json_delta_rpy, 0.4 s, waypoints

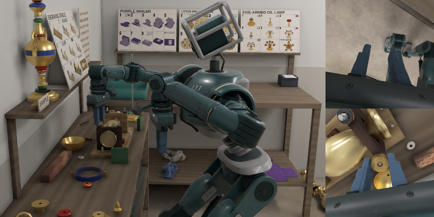R 464 -197 898, -1 0 -100, 62 79 0, 28. L 321 322 950, -1 0 -100, 0 -100 0, 32. Base. Camera 639 1586 1420, -24 -94 -25, -97 24 1

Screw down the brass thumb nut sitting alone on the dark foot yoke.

{"right": {"position": {"x": 1.2, "y": -0.1, "z": -0.1}, "rotation": {"roll": -0.7, "pitch": -0.3, "yaw": -51.4}, "grip": 0.00}, "left": {"position": {"x": 0.1, "y": 0.2, "z": -0.1}}, "base": {"forward": -0.1, "left": -0.1, "turn_left": 0.0}}
